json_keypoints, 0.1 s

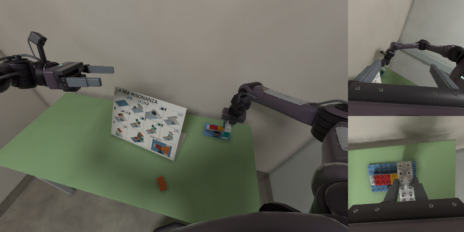R 553 -467 97, 20 -12 -97, -51 -86 0, 30. L 536 69 517, -21 -98 -7, -94 18 30, 110. Base. Head -16 48. Camera 132 -23 752, 64 -18 -75, -28 -96 0
{"right": {"points": [529.3, -452.9, 213.9, 565.7, -445.1, 97.1, 540.2, -488.6, 97.1]}, "left": {"points": [560.9, 185.8, 525.8, 474.9, 80.4, 536.6, 596.9, 57.1, 498.1]}, "base": [0.0, 0.0, 0.000], "head": [-0.279, 0.839]}

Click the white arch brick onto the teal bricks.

{"right": {"points": [529.6, -453.3, 210.7, 558.3, -458.5, 93.9, 548.0, -475.9, 93.9]}, "left": {"points": [561.2, 185.8, 525.6, 475.3, 80.4, 536.3, 597.3, 57.1, 497.9]}}
